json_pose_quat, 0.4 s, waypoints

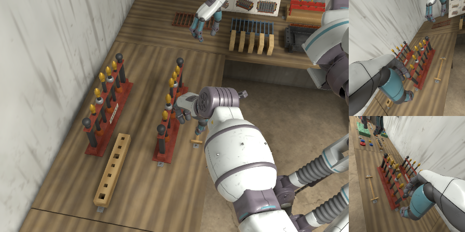R 425 -553 328, 1 0 -100, 94 35 1, 46, tips 21 25 153, 34 91 154, 9 91 154. L 575 -83 335, 0 0 -100, -50 86 0, 45, tips 21 -25 153, 34 -91 155, 9 -91 154. Camera 724 554 1172, -9 -63 -77, -99 15 0
{"right": {"position": [0.425, -0.553, 0.328], "rotation": [0.002, 0.571, 0.821, 0.004], "gripper": 0.046, "thumb": [0.021, 0.025, 0.153], "index": [0.034, 0.091, 0.154], "middle": [0.009, 0.091, 0.154]}, "left": {"position": [0.575, -0.083, 0.335], "rotation": [0.001, 0.260, -0.966, 0.001], "gripper": 0.045, "thumb": [0.021, -0.025, 0.153], "index": [0.034, -0.091, 0.155], "middle": [0.009, -0.091, 0.154]}}

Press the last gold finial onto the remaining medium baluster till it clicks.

{"right": {"position": [0.401, -0.572, 0.334], "rotation": [-0.001, 0.570, 0.821, 0.002], "thumb": [0.022, 0.026, 0.153], "middle": [0.009, 0.092, 0.154]}}
